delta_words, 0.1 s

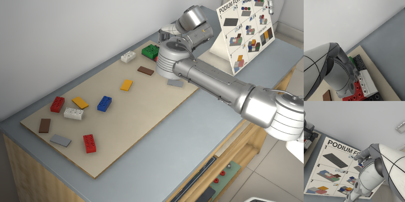R 491 682 1390, 0 100 0, -54 0 84, 104, tips 9 -10 133, 25 112 135, 7 113 135, -11 113 131. L 154 919 1393, 0 100 0, 76 0 -65, 0, tips 22 -47 87, 19 -52 135, 7 -47 80, -11 -43 72. Base. Camera 979, 6 66 75, 100 -9 0

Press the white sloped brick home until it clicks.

R right 1 up 1 near 1 L right 1 up 9 near 1 tipaway 0t500500500i500499500m500500500r500500500 B500500500
